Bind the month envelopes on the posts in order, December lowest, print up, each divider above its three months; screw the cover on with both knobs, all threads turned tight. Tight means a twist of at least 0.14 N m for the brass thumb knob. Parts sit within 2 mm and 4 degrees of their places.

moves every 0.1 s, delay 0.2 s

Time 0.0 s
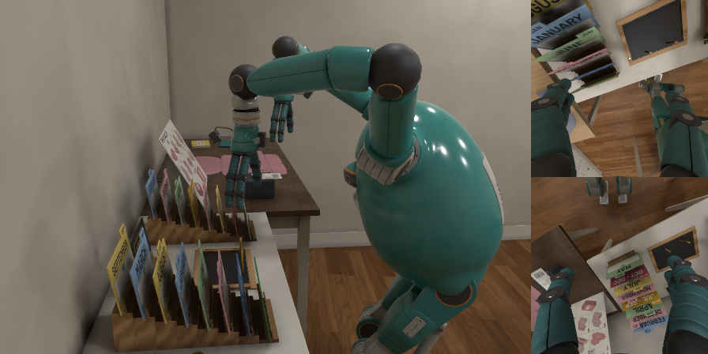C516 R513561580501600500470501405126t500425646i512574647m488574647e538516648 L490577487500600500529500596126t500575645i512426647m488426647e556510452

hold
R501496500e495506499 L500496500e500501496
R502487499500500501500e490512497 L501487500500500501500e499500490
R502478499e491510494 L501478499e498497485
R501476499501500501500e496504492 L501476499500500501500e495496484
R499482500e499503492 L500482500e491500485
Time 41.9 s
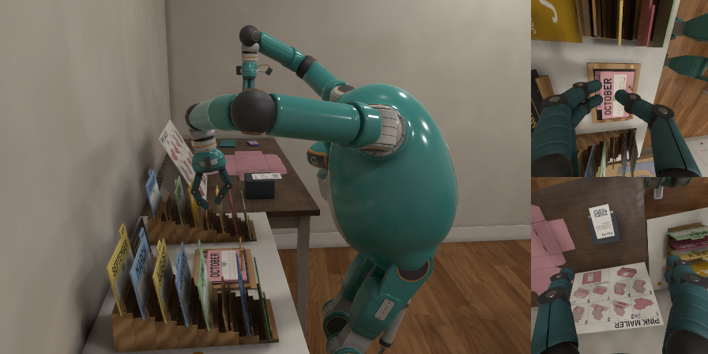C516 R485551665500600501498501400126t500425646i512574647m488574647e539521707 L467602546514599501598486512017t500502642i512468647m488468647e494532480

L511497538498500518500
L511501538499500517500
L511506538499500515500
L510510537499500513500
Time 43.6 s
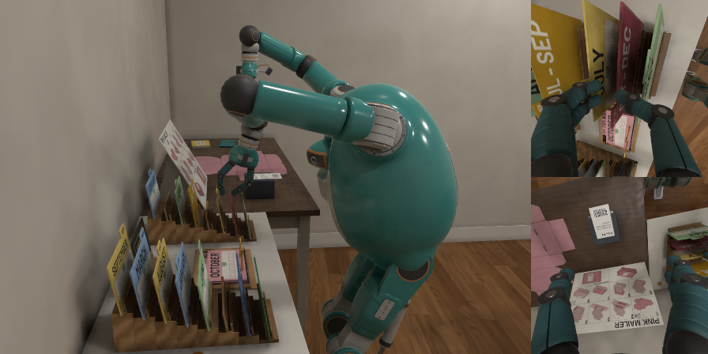C516 R485551665500600501498501400126t500425646i512574647m488574647e539521707 L476609579471596496595529512018t500502642i512467647m488467647e486528511

L502508500
hold
L500500500
hold
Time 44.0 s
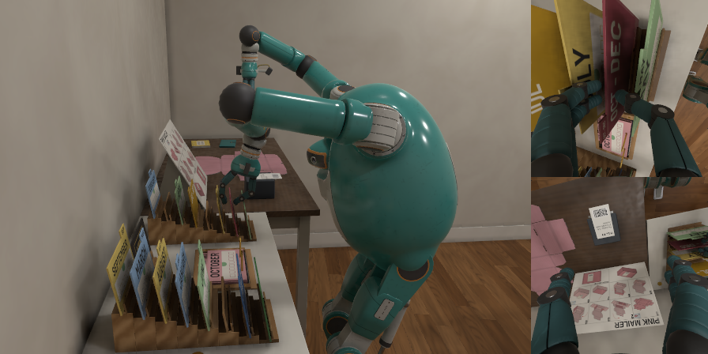C516 R485551665500600501498501400126t500425646i512574647m488574647e539521707 L477616579471596497595529511018t500502642i512467647m488467647e485532513

Lt500495497i500508500m500510500
Li500510502m500509502
Li500510502m500509502
Lt500498499i500511501m500510501
Li500513499m500513500
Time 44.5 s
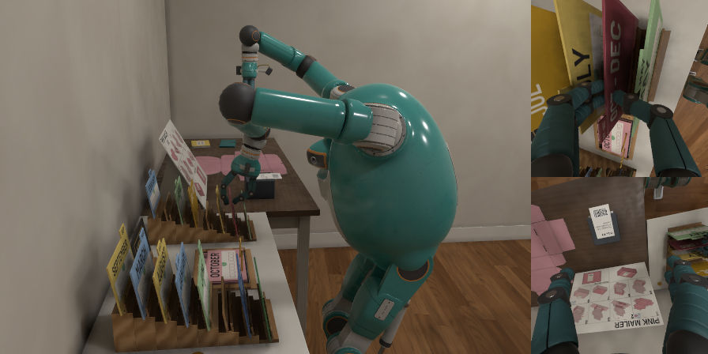C516 R485551665500600501498501400126t500425646i512574647m488574647e539521707 L477616579471596497595529511007t500498639i512474648m488474648e485532512

Li500514498m500513498
Li500514497m500512498
Li500516496m500516496
Lt500498500i500516495m500516495
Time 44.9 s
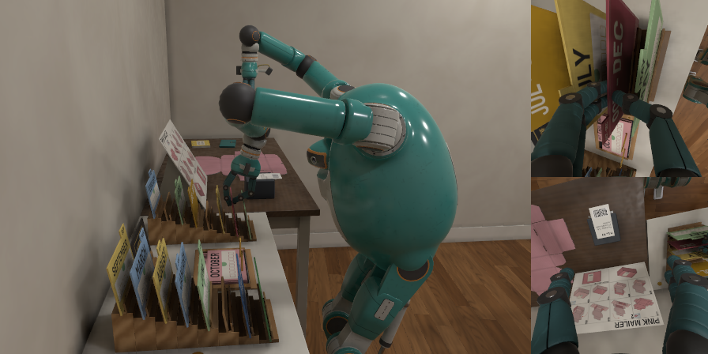C516 R485551665500600501498501400126t500425646i512574647m488574647e539521707 L477615579471596497595529511000t500499639i512485649m488485648e485532512

Lt500496499m500515494
Lt500493499
Lt500491498
hold
L500501500
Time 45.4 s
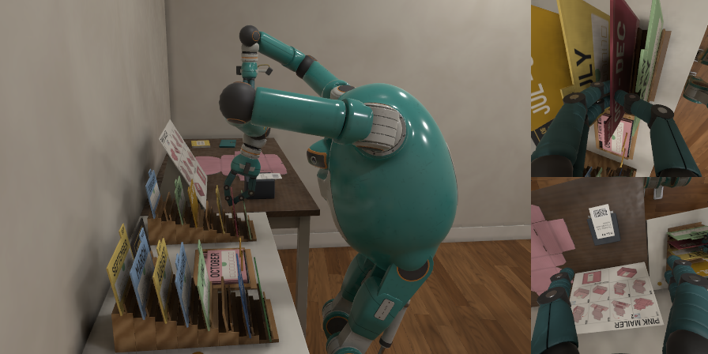C516 R485551665500600501498501400126t500425646i512574647m488574647e539521707 L477615579471596497595529511000t500501641i512488649m488488649e485531512

L499492500
L497481498
L495469489500500499500
L495465479500500497500
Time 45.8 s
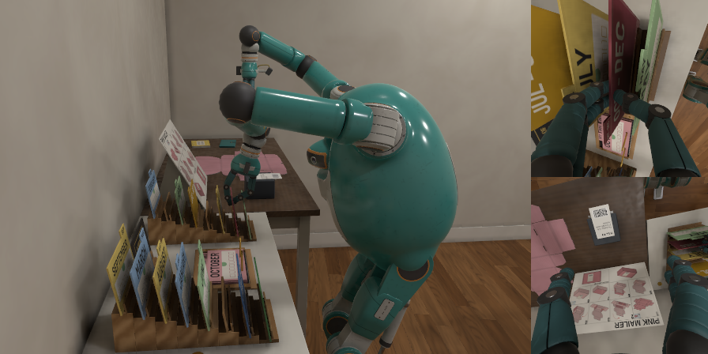C516 R485551665501600501498501400126t500425646i512574647m488574647e539521707 L476614579471596497595529511000t500499642i512486650m488487649e485531512

L494470471500500491500
L492479468501500485500
L490488466502500483500e510501463
L489493465502500483500e510503468
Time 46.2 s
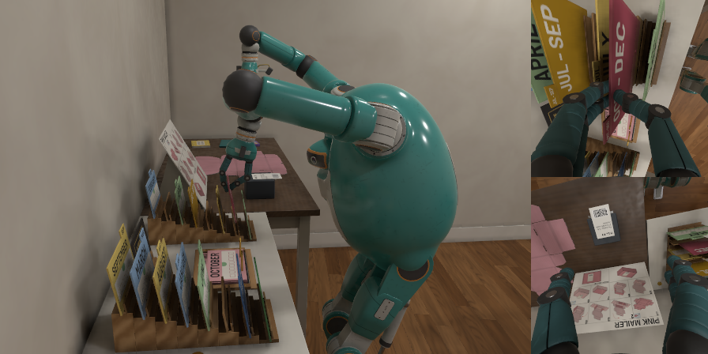C516 R485551665500600501498501400126t500425646i512574647m488574647e539521707 L475600571477597497597523511000t500499642i512486650m488487649e489523501

L489497465501500482500
L489499466501500482500
L488503466501500483500
L487503466502500483500
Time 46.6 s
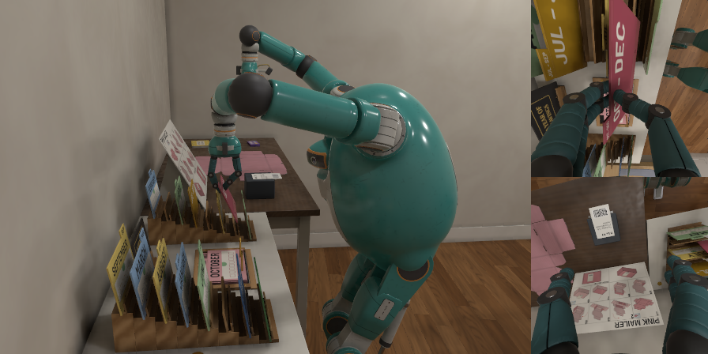C516 R485551665500600501498501400126t500425646i512574647m488574647e539521707 L471597556503600500599497512000t500499642i512486650m488487649e493525487

L488503465502500483500
L488503466501500483500
L488506466501500483500
L489510468501500482500
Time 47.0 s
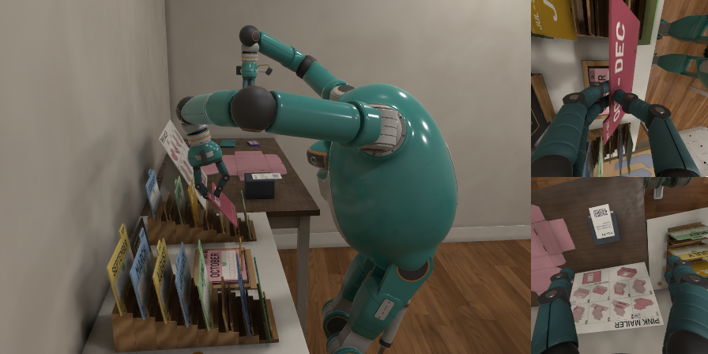C516 R485551665500600501498501400126t500425646i512574647m488574647e539521707 L467598541530595504595470511000t500499642i512486650m488487649e494531480

L489515470501500482500
L490521472502500483500
L491527476502500484500
L493531482501501485500
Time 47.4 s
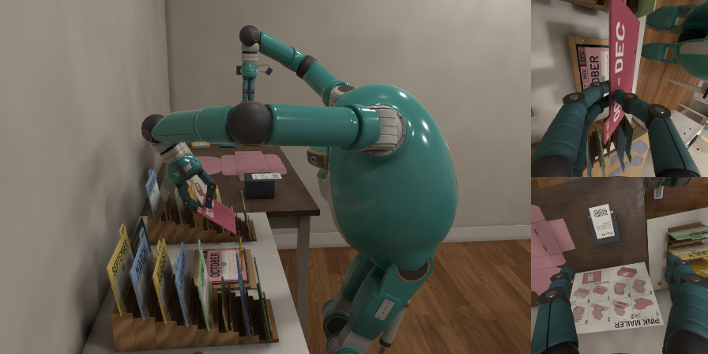C516 R485551665500600501498501400126t500425646i512574647m488574647e539521707 L462601527554584506583446511000t500499642i512486650m488487649e492540482

L496529488500501491500
L498523493500500496500
L499512497
hold
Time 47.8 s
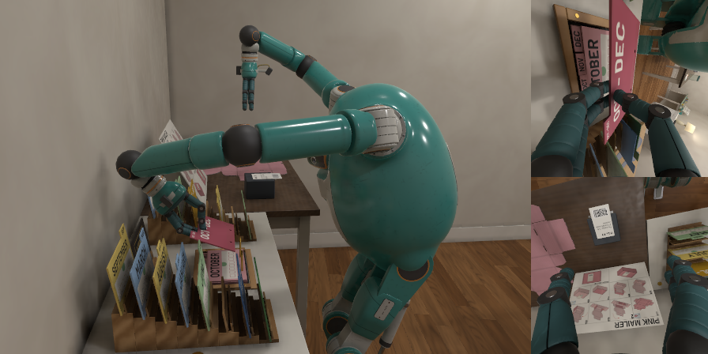C516 R485551665500600501498501400126t500425646i512574647m488574647e539521707 L460613519570571508570429508000t500499642i512486650m488487649e488553492

L500501500499500501500
hold
hold
hold
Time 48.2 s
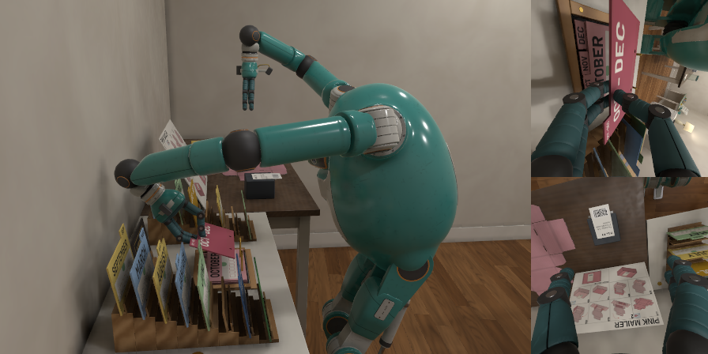C516 R485551665500600501498501400126t500425646i512574647m488574647e539521707 L460616518571570508570429509000t500499642i512486650m488487649e488555493

L503495499
L507491498501499499500e503491488
L511493497502498499500e505491483
L514499497
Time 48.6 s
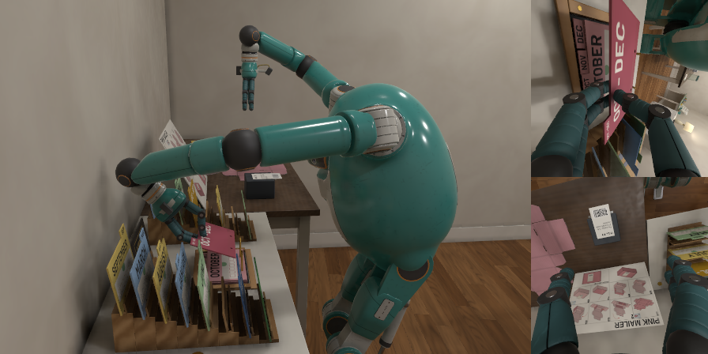C516 R485551665500600501498501400126t500425646i512574647m488574647e539521707 L461615518571570508570429509000t500499642i512486650m488487649e488554492

L512501497501499499500
L509502498
L505504499
L502506500
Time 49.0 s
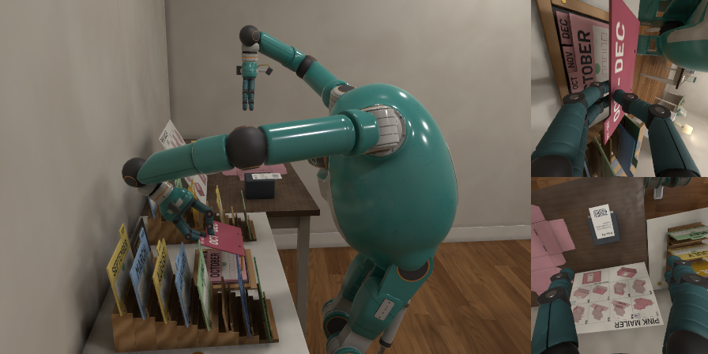C516 R485551665500600501498501400126t500425646i512574647m488574647e539521707 L466614517572569511568428509000t500499642i512486650m488487649e491552485

L500507500
L499507500
L499508500
L499508500
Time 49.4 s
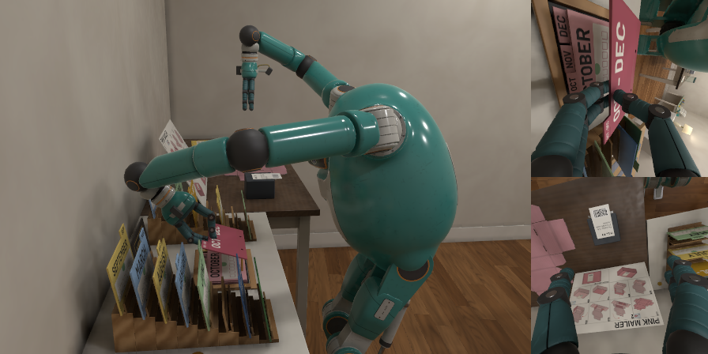C516 R485551665500600501498501400126t500425646i512574647m488574647e539521707 L467617516572569511568427509000t500499642i512486650m488487649e491553484

L500505500
L500502500
hold
hold
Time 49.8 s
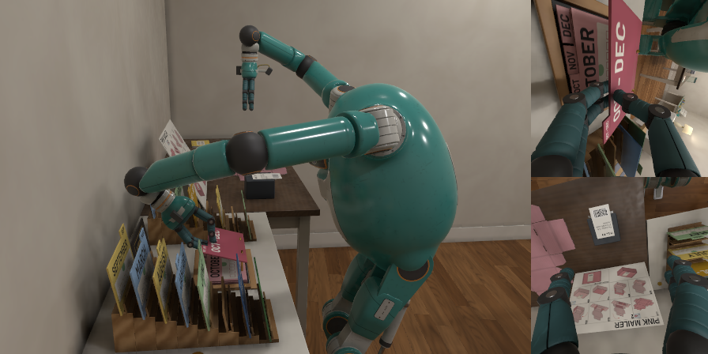C516 R485551665500600501498501400126t500425646i512574647m488574647e539521707 L467620516572569511568427509000t500499642i512486650m488487649e491555485

hold
L500510500
L500520500
L500524500
L500521500
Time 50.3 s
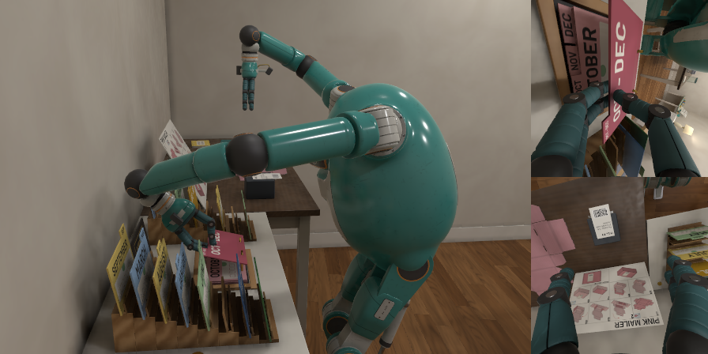C516 R485551665500600501498501400126t500425646i512574647m488574647e539521707 L467623516572569511568427509000t500499642i512486650m488487649e491555485

L500513500
hold
hold
L500500500
